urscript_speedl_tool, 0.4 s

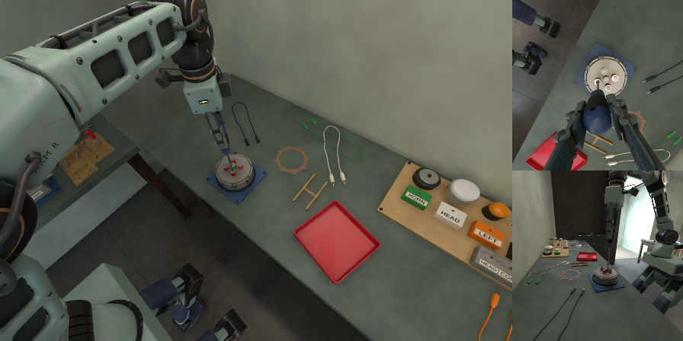R -126 437 384, 1 100 0, -11 0 99, 32. Base. Camera 689, -7 84 53, 100 9 0

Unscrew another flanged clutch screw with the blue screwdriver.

speedl(in_tool([0.000, 0.001, -0.021, 0.04, 0.00, 0.97]), a=5)
rq_move(253)
set_base([0.000, 0.000, 0.000])
